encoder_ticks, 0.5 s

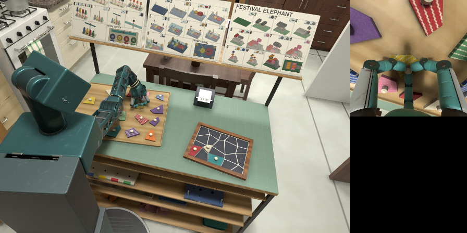R joints 5 63 43 -41 -101 -101, 653 -123 13, 0 0 -100, 7 100 0, 14, tips 0 -15 136, 12 7 136, -14 8 137. Torso joints 519. Base. Camera -359 -287 965, 70 -5 -71, 1 -100 8
2108,2759,2539,1584,899,895,14,0,-15,136,12,7,136,-14,8,137,519,0,0,2048

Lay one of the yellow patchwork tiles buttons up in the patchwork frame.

2110,2773,2556,1579,869,882,0,0,-5,130,-1,-1,126,0,1,127,519,0,0,2048
